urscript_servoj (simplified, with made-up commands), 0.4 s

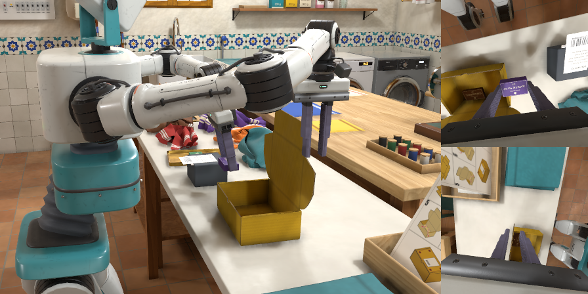R joints 105 34 -89 81 -79 101 -39, 518 -195 249, 0 0 -100, -100 5 0, 28. L joints 92 39 -91 121 -100 87 79, 419 126 127, 21 0 -98, 5 100 1, 69. Torso joints 350. Base. Camera 0 -1149 578, 28 91 -29, 96 -29 1
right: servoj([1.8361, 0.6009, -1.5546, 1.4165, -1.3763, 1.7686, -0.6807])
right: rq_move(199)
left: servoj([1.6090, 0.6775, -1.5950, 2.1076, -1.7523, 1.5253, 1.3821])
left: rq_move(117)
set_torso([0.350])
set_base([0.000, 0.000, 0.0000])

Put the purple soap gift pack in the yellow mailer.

left: servoj([1.5765, 0.3659, -1.5957, 1.8468, -1.7837, 1.5219, 1.4356])
left: rq_move(130)
set_base([0.000, 0.000, -0.0001])
